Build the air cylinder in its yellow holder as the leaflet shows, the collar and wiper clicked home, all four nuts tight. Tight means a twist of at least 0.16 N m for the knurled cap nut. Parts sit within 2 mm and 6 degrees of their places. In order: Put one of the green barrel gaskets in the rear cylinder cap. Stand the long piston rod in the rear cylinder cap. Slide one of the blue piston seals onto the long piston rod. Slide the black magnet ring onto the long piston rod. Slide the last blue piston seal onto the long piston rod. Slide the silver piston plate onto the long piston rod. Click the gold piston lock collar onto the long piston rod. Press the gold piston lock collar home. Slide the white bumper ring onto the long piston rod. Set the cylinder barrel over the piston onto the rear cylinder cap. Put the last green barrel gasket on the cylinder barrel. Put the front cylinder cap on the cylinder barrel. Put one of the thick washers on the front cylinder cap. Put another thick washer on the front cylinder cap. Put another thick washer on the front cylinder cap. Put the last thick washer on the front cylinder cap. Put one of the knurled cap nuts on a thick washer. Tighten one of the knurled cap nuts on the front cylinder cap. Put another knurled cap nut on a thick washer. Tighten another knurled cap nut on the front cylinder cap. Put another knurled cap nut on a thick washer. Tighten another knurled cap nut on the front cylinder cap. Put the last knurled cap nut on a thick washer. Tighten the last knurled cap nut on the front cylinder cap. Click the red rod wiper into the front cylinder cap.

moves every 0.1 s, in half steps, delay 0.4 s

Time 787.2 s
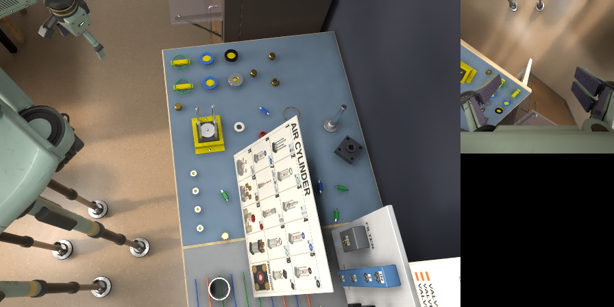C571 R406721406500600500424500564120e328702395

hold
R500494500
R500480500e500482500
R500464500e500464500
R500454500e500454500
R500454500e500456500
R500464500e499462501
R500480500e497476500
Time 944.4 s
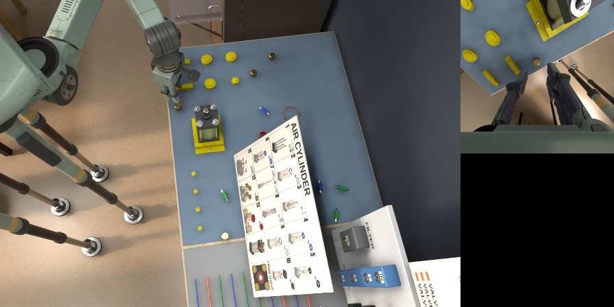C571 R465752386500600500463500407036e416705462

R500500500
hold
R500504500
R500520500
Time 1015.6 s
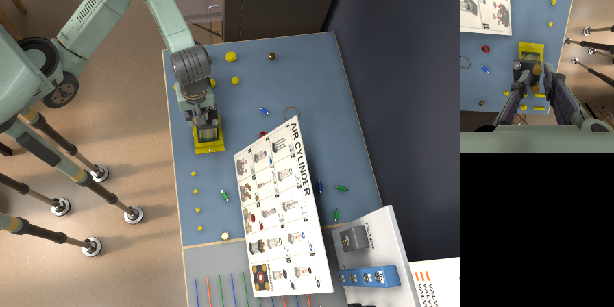C571 R484728357500600500410500457025e443685435

R500500500500376500500e497496500
R500502500500374500500e497496500
R500512500500374500500e493492501
R500526500500374500500e499504504
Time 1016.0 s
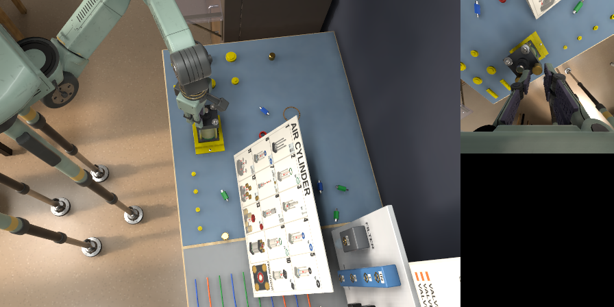C571 R484728357500600500477500403025e443686435

R500530500500378500500e504516507
R500528500500386500500e501508504
R500518500500426500500e497498503
R500508500500470500484e496496501
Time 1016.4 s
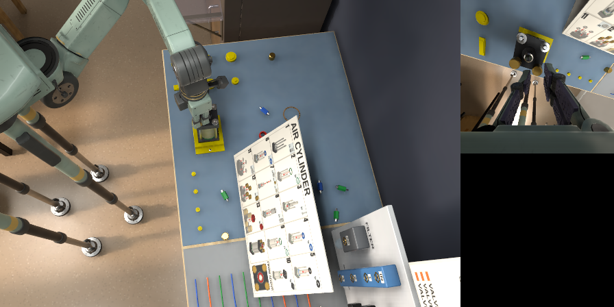C571 R484731357500600500563500422025e443685435

R500500500500500500500e500502500
R500500500500508500500
hold
hold
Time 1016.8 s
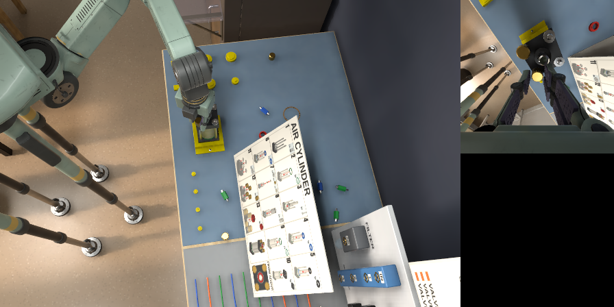C571 R484735356500600500594500467023e443686436

R500498500500550500500
R500498500500600500500
R500498500500622500500
R500498500500620500500
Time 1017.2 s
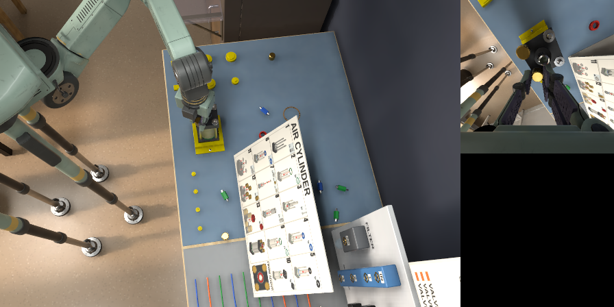C571 R484735357500600500593500463019e443686436

R500498500500624500500e514528500
R500498500500624500500e506514503
R500498500499624499500e500500500
R500498500499624501500e499498501
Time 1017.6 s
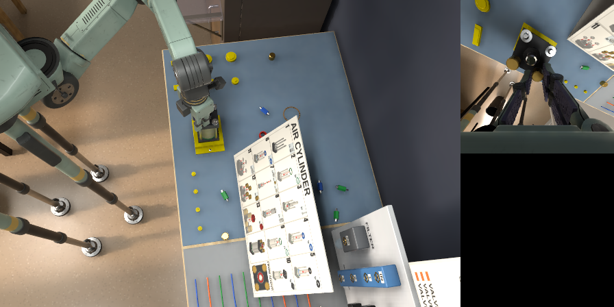C571 R484735357500600500541500409019e448695436

R500498500499622501500e501502499
R500500500500624500500e497494500
R500500500499626499500e500500500
R500500500500626500500e500498500
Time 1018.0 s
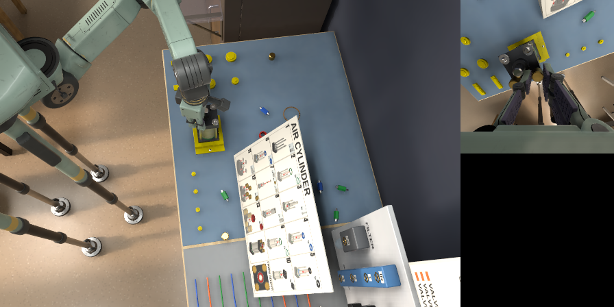C571 R484735357500600500454500411020e448696436

R500500500500624500500e500500500
R500500500500624500500e501502499
R500500500500622500500e499496499
R500500500500614500500e501502499
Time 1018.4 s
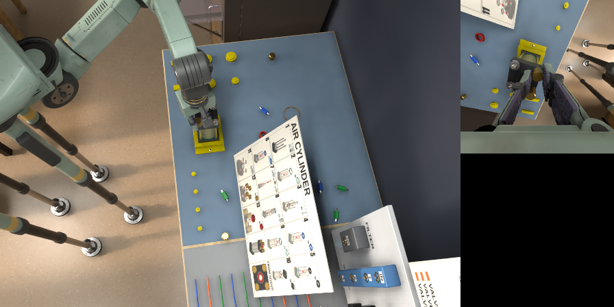C571 R484735357500600500400500491020e448696436

R500500500501574499500
R500500500500528500500
R500500500500506500500
hold
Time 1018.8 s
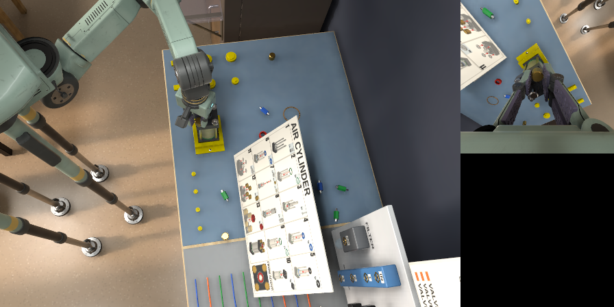C571 R484735357500600500422500562020e448696436

R500500500500500500515
R500500500500500500506
hold
hold
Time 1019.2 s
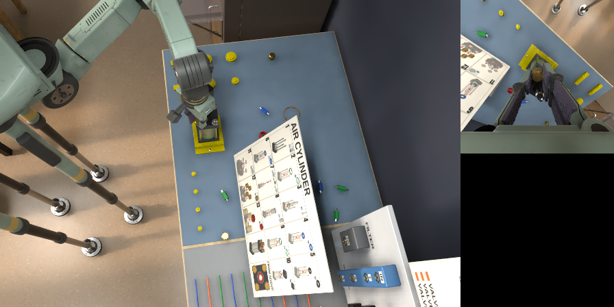C571 R484735357500600500430500571019e449697436

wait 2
R500474500
R501450504500498500510
R517450523500482500500
R536474546500466500500
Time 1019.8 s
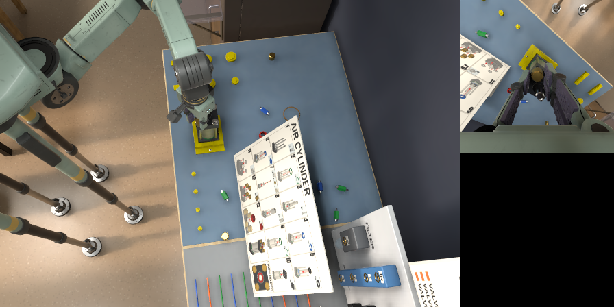C571 R484735357500600500430500571025e449697436

R553504569500452500500
R558528580500444500500
R564538586500438500500
R565538585501438499500
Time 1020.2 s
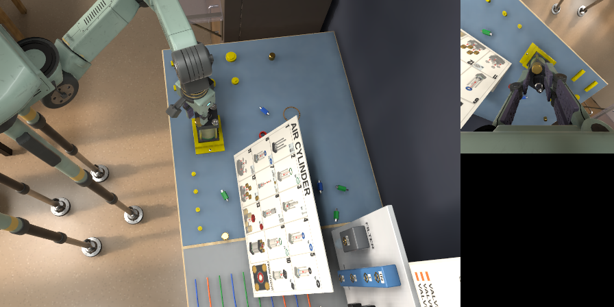C571 R487726360500600500424500565033e446693436

R565538585501438499500
R564538583501440499500
R565540587500438500500
R565540585501438499500
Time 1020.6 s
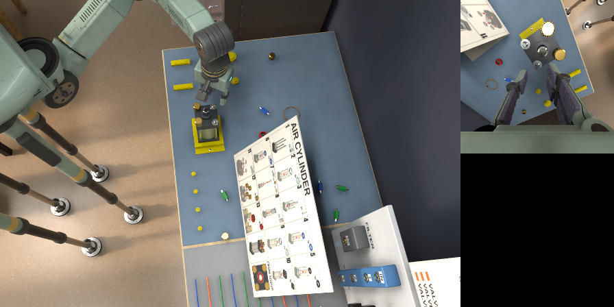C571 R501733379499600500403500524035e441695442

R565540585501438499500
R564538583501440499500
R564538583501440499500
R564538583501438499500
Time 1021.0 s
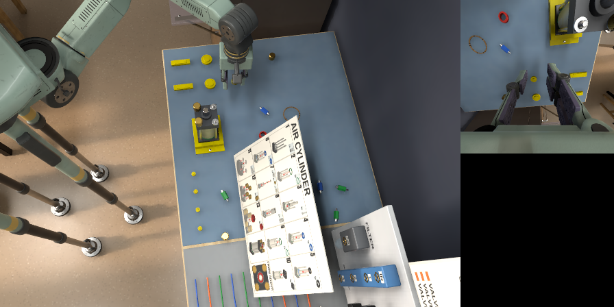C571 R514741396499600499402499480035e440698445

R564538580501440499500
R565540585501440499500
R563538579501442499500
R557536573503446497500
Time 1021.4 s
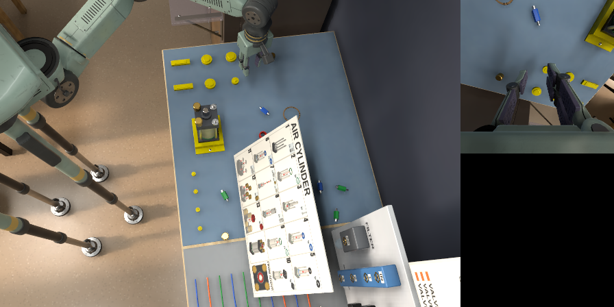C571 R525748412499600500417499444035e443702443

R544536552503460497500
R526534528501478499500
R513522513501490499500
R506508503
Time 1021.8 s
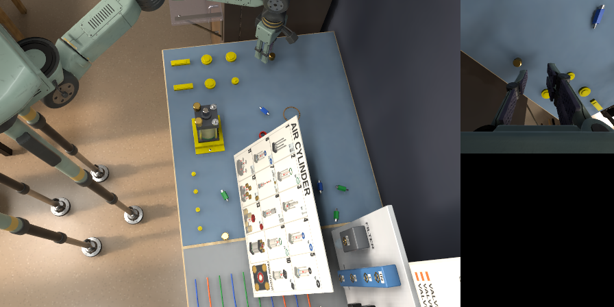C571 R540757431499600499452499412035e451707437

hold
hold
R499522499
R499542499
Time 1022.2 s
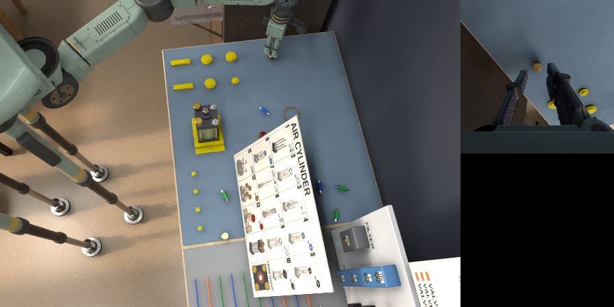C571 R543762435499600500462499407035e454709435

R501550499
R501542499500500500476
R501528499
hold
